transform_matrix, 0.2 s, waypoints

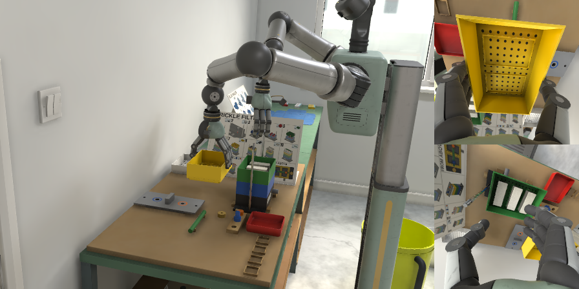R 383 23 301, 1 6 -100, -38 92 5, 63, tips 0 -41 145, 23 39 147, 0 39 147, -23 39 147. L 507 245 232, 0 0 -100, 100 3 0, 114, tips 0 66 146, 23 -66 148, 0 -66 148, -23 -66 148. Base. Camera 90 1653 739, 26 -92 -29, -96 -28 4
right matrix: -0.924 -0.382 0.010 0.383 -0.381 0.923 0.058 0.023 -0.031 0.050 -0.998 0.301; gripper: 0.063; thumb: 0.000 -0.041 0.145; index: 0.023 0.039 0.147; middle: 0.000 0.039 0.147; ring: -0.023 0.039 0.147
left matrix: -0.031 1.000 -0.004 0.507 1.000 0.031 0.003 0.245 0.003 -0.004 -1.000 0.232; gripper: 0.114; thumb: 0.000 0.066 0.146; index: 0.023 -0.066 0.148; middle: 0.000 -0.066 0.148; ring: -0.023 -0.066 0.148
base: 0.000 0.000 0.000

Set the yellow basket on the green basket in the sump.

right matrix: -0.853 -0.521 0.002 0.388 -0.520 0.852 0.049 -0.017 -0.027 0.040 -0.999 0.316; gripper: 0.064; thumb: 0.000 -0.042 0.145; index: 0.023 0.040 0.147; middle: 0.000 0.040 0.147; ring: -0.023 0.040 0.147
left matrix: -0.023 1.000 -0.010 0.491 1.000 0.023 -0.002 0.216 -0.002 -0.010 -1.000 0.274; gripper: 0.099; thumb: 0.000 0.024 0.147; index: 0.023 -0.042 0.151; middle: 0.000 -0.041 0.151; ring: -0.023 -0.040 0.151
